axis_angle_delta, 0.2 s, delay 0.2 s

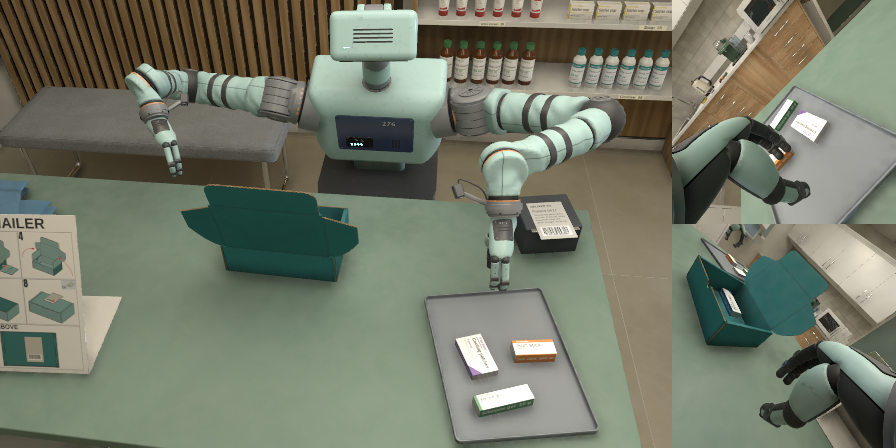R 357 -434 132, 22 13 -97, 84 48 25, 35, tips 13 15 104, 18 63 105, 4 63 105. L 593 266 111, -1 0 -100, -99 -14 1, 40, tips 13 -13 105, 18 -65 105, 3 -66 106. Base. Camera 1428 129 967, -73 -14 -67, -15 99 -4

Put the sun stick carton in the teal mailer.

right position: 0.0 0.0 0.0; gripper: 3.5; thumb: 0.0 0.0 0.0; middle: 0.0 0.1 0.0
left position: 8.3 7.0 -1.8; rotation: 0.09 -0.28 0.96 1.3; gripper: 4.0; thumb: 0.0 0.0 0.0; index: 0.0 0.0 0.0
base: 0.0 0.0 0.0
